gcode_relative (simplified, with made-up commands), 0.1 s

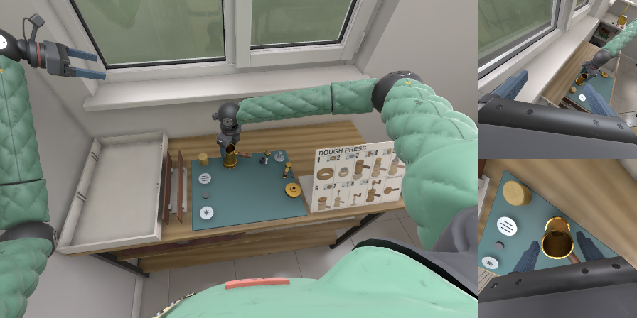R 731 -130 119, 5 4 -100, 67 -75 1, 72. L 867 253 484, 28 -81 -51, -95 -31 -2, 110. Camera 139 -18 849, 58 -15 -80, -25 -97 0

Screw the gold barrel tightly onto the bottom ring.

T1 G91 G1 X-0.2 Y-0.4 Z-0.6 A-0.2 B0.3 C11.5 S72.3
T2 G91 G1 X0.0 Y0.1 Z0.0
